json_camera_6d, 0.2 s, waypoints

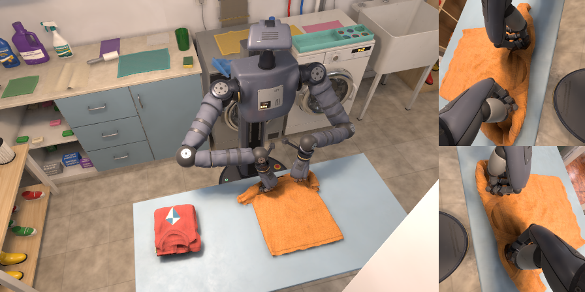R 215 185 1438, -25 47 85, 78 61 -11, 0, tips 13 48 122, 18 54 126, 4 51 125, -12 47 122, -28 49 109. L 376 141 1463, 23 36 90, 43 -87 24, 0, tips 12 -57 119, 19 -48 123, 3 -53 125, -13 -48 122, -28 -50 109. Base. Camera 1237, -6 -66 -75
{"right": {"position": [0.215, 0.185, 1.438], "rotation": [0.573, -0.637, 0.515, 0.782, 0.613, -0.111], "gripper": 0.000, "thumb": [0.013, 0.048, 0.122], "index": [0.018, 0.054, 0.126], "middle": [0.004, 0.051, 0.125], "ring": [-0.012, 0.047, 0.122], "little": [-0.028, 0.049, 0.109]}, "left": {"position": [0.376, 0.141, 1.463], "rotation": [-0.874, -0.330, 0.357, 0.428, -0.871, 0.243], "gripper": 0.000, "thumb": [0.012, -0.057, 0.119], "index": [0.019, -0.048, 0.123], "middle": [0.003, -0.053, 0.125], "ring": [-0.013, -0.048, 0.122], "little": [-0.028, -0.050, 0.109]}, "base": [0.000, 0.000, 0.000]}

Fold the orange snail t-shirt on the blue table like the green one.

{"right": {"position": [0.212, 0.174, 1.448], "rotation": [0.572, -0.639, 0.513, 0.778, 0.622, -0.093], "gripper": 0.000, "thumb": [0.019, 0.072, 0.110], "index": [0.020, 0.035, 0.118], "middle": [0.005, 0.043, 0.121], "ring": [-0.012, 0.047, 0.122], "little": [-0.028, 0.049, 0.109]}, "left": {"position": [0.372, 0.131, 1.472], "rotation": [-0.873, -0.327, 0.361, 0.422, -0.878, 0.225], "gripper": 0.000, "thumb": [0.018, -0.072, 0.110], "index": [0.020, -0.037, 0.118], "middle": [0.005, -0.045, 0.122], "ring": [-0.013, -0.048, 0.122], "little": [-0.028, -0.050, 0.109]}, "base": [0.000, 0.000, 0.000]}
